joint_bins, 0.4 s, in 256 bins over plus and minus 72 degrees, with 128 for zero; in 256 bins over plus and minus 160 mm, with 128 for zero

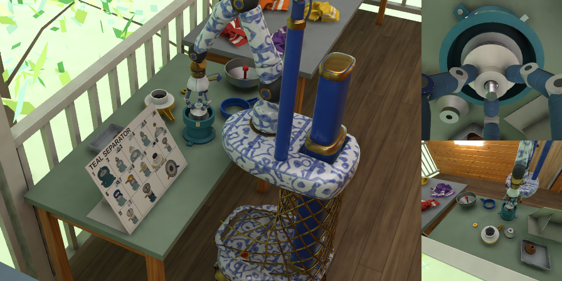R joints 6 18 6 132 -5 30 -107, 390 -3 896, 0 0 -100, -35 94 0, 34, tips 0 -26 146, 21 13 146, -22 12 146. Torso joints 543. Base. Camera -616 1555 2242, 40 -66 -64, -85 -52 1

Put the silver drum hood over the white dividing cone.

129 118 130 124 131 142 126 112 128 118 129 138 133 129 119 134 128 128 128 128 128
